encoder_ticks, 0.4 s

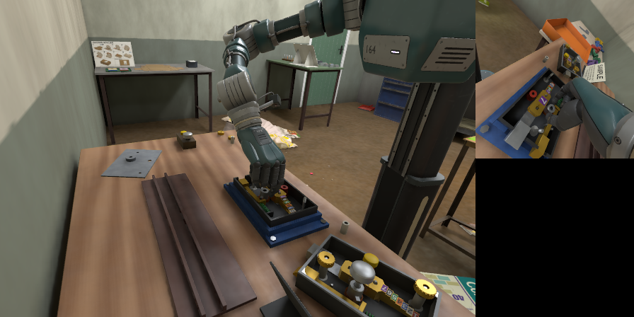R joints 69 31 -100 109 93 -47 -47, 349 65 47, 0 1 -100, -43 90 1, 13, tips 15 27 124, 16 67 125, 7 43 74, -10 40 66, -21 39 59. Torso joints 814. Base. Camera 508 532 361, -17 -88 -45, -98 17 4
2838,2406,908,3283,3103,1509,1513,13,15,27,124,16,67,125,7,43,74,-10,40,66,-21,39,59,814,0,0,2048

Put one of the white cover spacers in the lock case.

2877,2395,894,3380,2982,1543,1760,12,14,27,124,15,66,125,7,43,74,-10,40,66,-21,40,60,813,0,0,2048
